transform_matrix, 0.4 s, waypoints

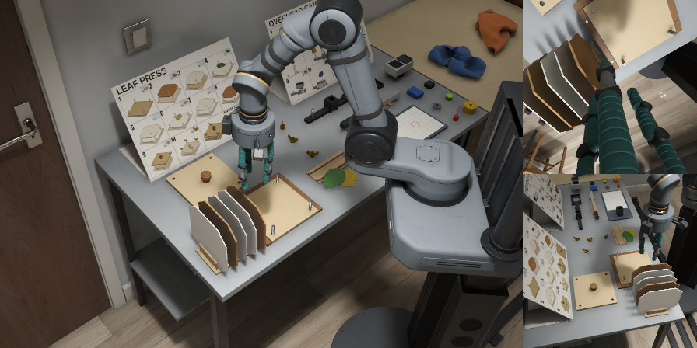R 481 -66 1018, 0 -1 -100, -56 -83 0, 50. Base. Camera 376 953 2057, 6 -70 -71, -100 -9 1
matrix: 0.831 -0.556 0.000 0.481 -0.556 -0.831 -0.006 -0.066 0.003 0.005 -1.000 1.018; gripper: 0.050
base: 0.000 0.000 0.000

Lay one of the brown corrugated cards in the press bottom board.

matrix: 0.678 -0.735 0.008 0.495 -0.735 -0.678 -0.008 -0.040 0.011 -0.001 -1.000 1.012; gripper: 0.024
